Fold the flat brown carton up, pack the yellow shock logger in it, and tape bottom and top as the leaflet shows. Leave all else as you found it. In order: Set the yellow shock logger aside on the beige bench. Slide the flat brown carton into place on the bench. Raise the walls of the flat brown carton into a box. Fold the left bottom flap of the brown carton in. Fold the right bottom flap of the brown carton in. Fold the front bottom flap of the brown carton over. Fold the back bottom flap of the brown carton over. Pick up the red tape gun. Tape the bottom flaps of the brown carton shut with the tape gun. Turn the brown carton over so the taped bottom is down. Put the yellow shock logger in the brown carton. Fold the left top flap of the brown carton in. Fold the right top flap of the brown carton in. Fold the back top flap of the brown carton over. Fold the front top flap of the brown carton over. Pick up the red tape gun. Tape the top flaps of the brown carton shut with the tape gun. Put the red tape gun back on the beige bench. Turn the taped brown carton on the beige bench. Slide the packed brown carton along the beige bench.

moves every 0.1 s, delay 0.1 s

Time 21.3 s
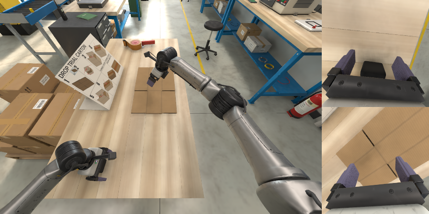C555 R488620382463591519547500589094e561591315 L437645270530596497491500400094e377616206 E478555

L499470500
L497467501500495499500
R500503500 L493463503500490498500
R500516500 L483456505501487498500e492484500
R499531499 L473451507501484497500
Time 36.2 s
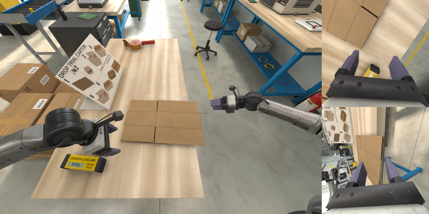C555 R571636344415547523551585517050e645582268 L453608285534593513532502405082e375561229 E478555

R501519467488493530500 L463476497500491497500
R495524469487491531500 L463477497500491497500
R490526475489491527500 L466480498500492498500
R485528484493494516500 L471484499500493498500e492496477
R485524492 L478488499501495498500e495495482
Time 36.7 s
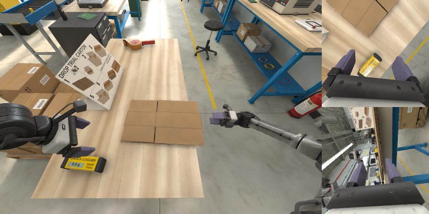C555 R569648329400502506502600501050e642600263 L434596284536591520547500412094e367558213 E478555

R492513497 L489494500
R499504500 L498499501500499500500
R501500501
R500500501500500500500
hold
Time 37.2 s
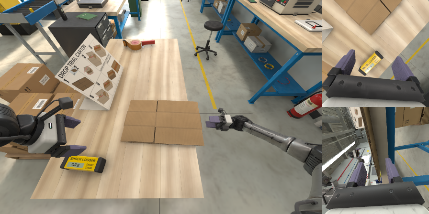C555 R566652328400500505500600500050e639608263 L430594284537591521550500413094e365557208 E478555

Re499508494
Re497517487
R500500499e495522484
Re493523484
Re491525484
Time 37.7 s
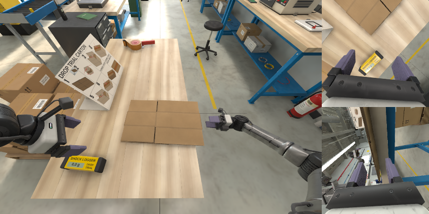C555 R566653328400500505500600500050e638614258 L430594284537591521550500413094e365557208 E478555

Re489526484
Re486527485
Re484527486
Re481528487
Re478528488
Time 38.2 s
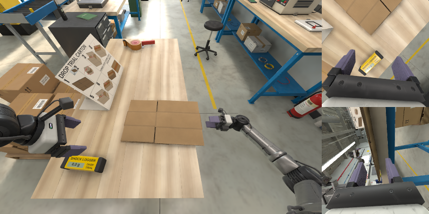C555 R566653328400500505500600500050e631628250 L430594284537591521550500413094e365557208 E478555

Re476527489
Re482519493
hold
L500500500
hold
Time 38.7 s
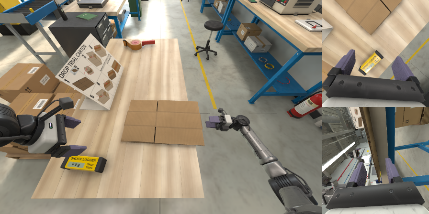C555 R566653328400500505500600500050e622639246 L430594284537591521550500413094e366557208 E478555

hold
R486500501
R473499502
R467498502
R468499502
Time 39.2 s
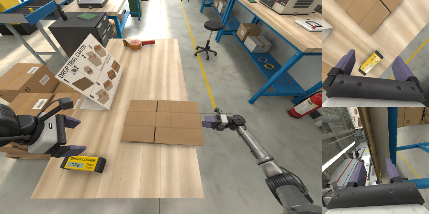C555 R560652328400500505500600500050e620640247 L430594284537591521550500413094e365557208 E478555

R469499502
R471499502
R482499501
R494500500
hold
